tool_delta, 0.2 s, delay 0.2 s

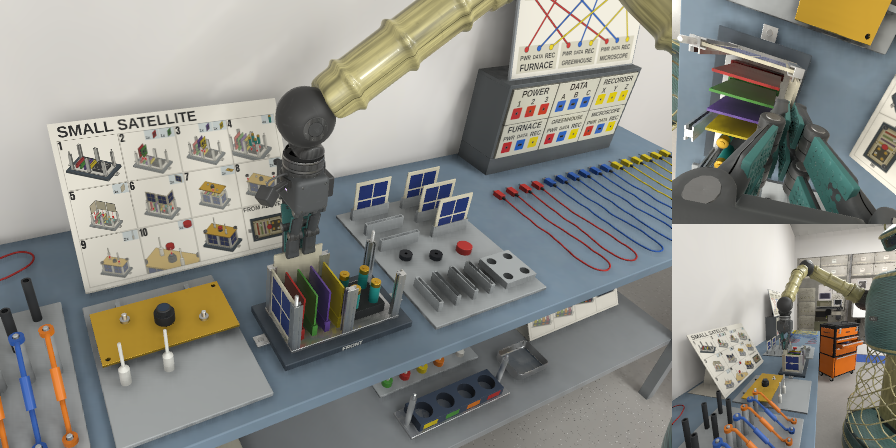R -12 568 741, 1 100 0, -47 0 88, 2. Camera 1518, 5 57 82, 100 -9 0

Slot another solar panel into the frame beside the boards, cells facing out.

R500500526500500500498
